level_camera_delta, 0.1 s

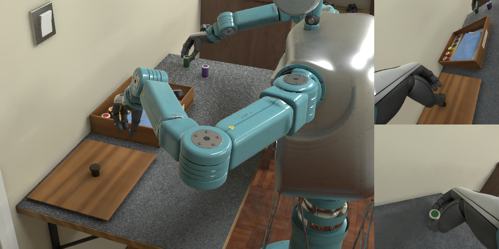R 9 803 1794, -48 85 -21, -40 0 92, 31, tips 15 24 125, 21 71 125, 4 70 126. L -149 692 1088, -10 99 4, 61 9 -79, 18, tips 15 -31 124, 21 -64 125, 4 -64 125. Base. Camera 845, 1 53 85, 100 -1 0

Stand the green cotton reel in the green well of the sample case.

R500500500500500500490t500506500i500495500m500494500 L500500500500500500501t500501500i500500500 B500500500
